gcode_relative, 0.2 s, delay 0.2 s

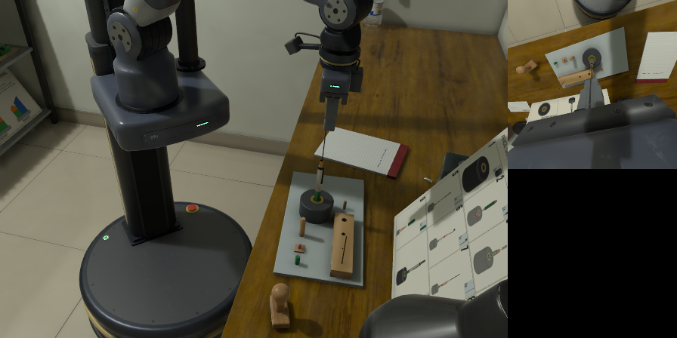R 483 226 242, -1 0 -100, -78 63 0, 1. Base. Camera 1078 -259 716, -69 38 -61, 47 88 1

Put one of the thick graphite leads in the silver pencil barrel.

G91 G1 X0.3 Y0.0 Z-12.8 A0.0 B0.0 C0.0 S0.9
